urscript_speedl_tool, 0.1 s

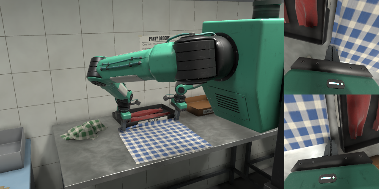R 203 548 1403, -9 98 18, -41 -20 89, 2. L -120 548 1258, -8 98 19, 40 21 -89, 2. Base. Camera 567, -1 27 96, 100 3 0

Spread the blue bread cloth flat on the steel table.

speedl(in_tool([0.015, 0.005, 0.005, 0.00, 0.00, 0.00]), a=5) # right
rq_move(246) # right
speedl(in_tool([-0.026, -0.016, 0.009, 0.00, 0.00, 0.00]), a=5) # left
rq_move(245) # left
set_base([0.000, 0.000, 0.00])
